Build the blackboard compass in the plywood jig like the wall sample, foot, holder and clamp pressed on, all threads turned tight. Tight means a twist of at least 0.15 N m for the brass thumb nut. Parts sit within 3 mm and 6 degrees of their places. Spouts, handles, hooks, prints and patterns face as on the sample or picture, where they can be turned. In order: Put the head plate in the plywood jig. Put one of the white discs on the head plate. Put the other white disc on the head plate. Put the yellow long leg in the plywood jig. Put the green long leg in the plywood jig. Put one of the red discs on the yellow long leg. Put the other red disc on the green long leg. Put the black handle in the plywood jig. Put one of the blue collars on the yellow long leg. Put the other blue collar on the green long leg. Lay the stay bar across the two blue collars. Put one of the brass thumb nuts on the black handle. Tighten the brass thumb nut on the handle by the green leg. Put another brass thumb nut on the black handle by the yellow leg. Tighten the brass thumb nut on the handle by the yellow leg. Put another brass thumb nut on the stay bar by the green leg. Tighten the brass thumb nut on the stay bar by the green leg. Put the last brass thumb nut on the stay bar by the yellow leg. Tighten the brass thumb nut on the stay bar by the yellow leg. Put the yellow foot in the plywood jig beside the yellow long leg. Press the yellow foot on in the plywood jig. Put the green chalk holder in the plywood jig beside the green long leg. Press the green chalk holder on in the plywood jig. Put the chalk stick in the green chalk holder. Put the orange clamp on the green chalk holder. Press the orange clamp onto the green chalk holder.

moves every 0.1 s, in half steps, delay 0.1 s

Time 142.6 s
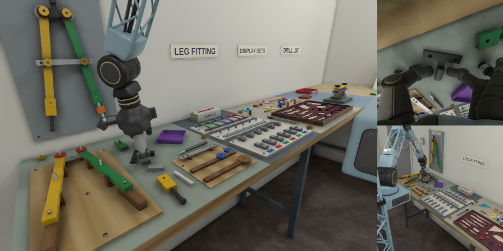C519 R460573392509598518472485595027t500474658i530625657m500524660r470622659e514413342

R501500501r500504496
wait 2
R500500500t500504500m500496500r500503497
Rt500505500m500495500
Rm500495500r500503497
Rt500504500m500495500
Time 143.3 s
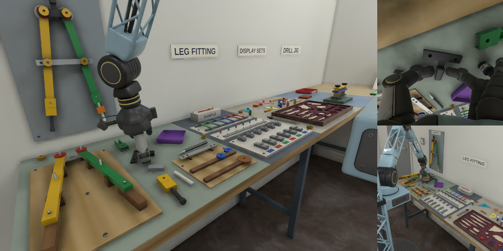C519 R461573392509598518472485595020t500477658i530625657m500520660r470621660e514413342

Rm500495500
Rt500499500m500499500
Rt500500498i500498502m500496497r500502498
Rt500503497i500493506m500493495r500498501
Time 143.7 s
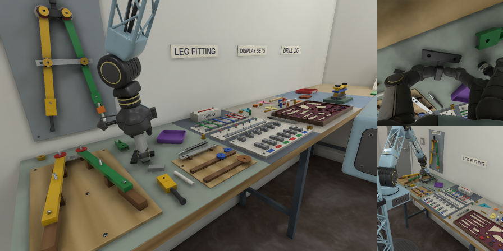C519 R461572392509598518472485595017t500478658i530625657m500518661r470621660e514413342

Rt500505497m500491495r500495504
Ri500492506m500493497r500494505
R500496500t500506498i500492506m500493498r500495503
R500488500i500492506r500496502
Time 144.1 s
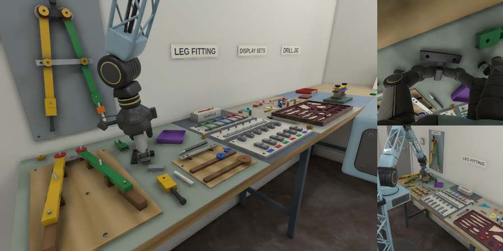C519 R461573392509598518472485595014t500478657i530617663m500516658r470613667e514413342

R500472500i500492505m500492498r500496502
R500452500500498500500t500506498i500492505m500491497r500492505
R490432499500490500500i500492505r500492505
R475418500500474500500i500492505r500493504
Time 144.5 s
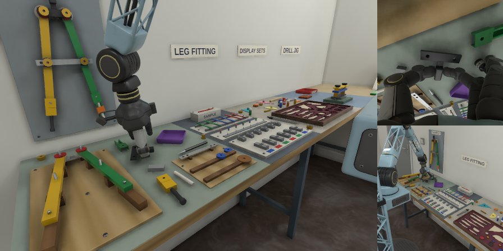C519 R460567392509598518471485595014t500479658i530607670m500515660r470607670e516410341

R453420499500456500500
R436438497500438500500
R425462497500428500500t500507497i500498501r500497501
R421480498500424500500
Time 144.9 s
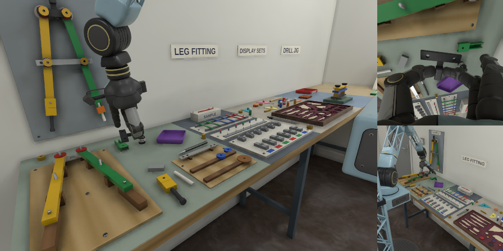C519 R450551392502598520440485579013t500479658i530600675m500515660r470600674e524403344

R421490498500424500500
R421496498500424500500i500499500r500497501
R421500498500424503500
R422500500500424503500i500498500
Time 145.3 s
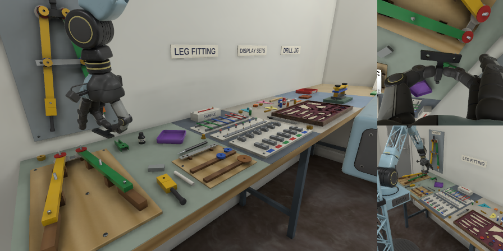C519 R435549391494598519410486542013t500479658i530598675m500516660r470597675e523406350

R422500500500424503500i500497501
R421500498500424503500
R422502500499426501500
R426500501499430501500
